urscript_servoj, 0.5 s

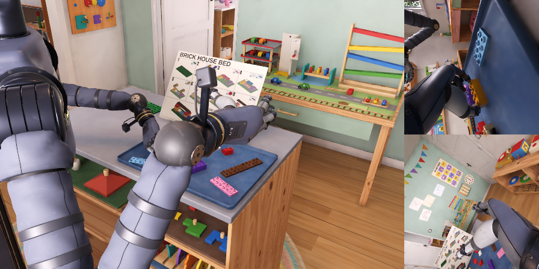R joints 0 38 30 141 73 -60 95, 442 -243 1174, 40 92 3, 90 -39 -19, 96, tips 15 -12 123, 21 106 124, 4 106 125, -13 107 122, -28 104 102. L joints 2 52 -24 111 100 -52 -131, 426 172 806, 64 -42 -64, 55 83 1, 37, tips 9 -9 124, 15 -79 125, 6 -43 72, -9 -40 64, -21 -39 58. Torso joints 682. Base. Camera 123 -782 1421, 36 80 -47, 92 -40 2
servoj([0.0046, 0.6568, 0.5300, 2.4635, 1.2702, -1.0479, 1.6540]) # right
rq_move(0) # right
set_thumb([0.015, -0.012, 0.123]) # right
set_index([0.021, 0.106, 0.124]) # right
set_middle([0.004, 0.106, 0.125]) # right
set_ring([-0.013, 0.107, 0.122]) # right
set_little([-0.028, 0.104, 0.102]) # right
servoj([0.0323, 0.9112, -0.4178, 1.9334, 1.7373, -0.9126, -2.2851]) # left
rq_move(156) # left
set_thumb([0.009, -0.009, 0.124]) # left
set_index([0.015, -0.079, 0.125]) # left
set_middle([0.006, -0.043, 0.072]) # left
set_ring([-0.009, -0.040, 0.064]) # left
set_little([-0.021, -0.039, 0.058]) # left
set_torso([0.682])
set_base([0.000, 0.000, 0.0000])

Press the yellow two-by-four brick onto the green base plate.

servoj([0.0056, 0.6576, 0.5304, 2.4636, 1.2706, -1.0484, 1.6550]) # right
servoj([0.0549, 0.9449, -0.3982, 1.9857, 1.7483, -0.9315, -2.2132]) # left
rq_move(229) # left
set_thumb([0.016, -0.029, 0.122]) # left
set_index([0.017, -0.060, 0.122]) # left
set_middle([0.006, -0.043, 0.069]) # left
set_ring([-0.010, -0.042, 0.060]) # left
set_little([-0.021, -0.040, 0.054]) # left
set_base([0.000, 0.000, -0.0002])
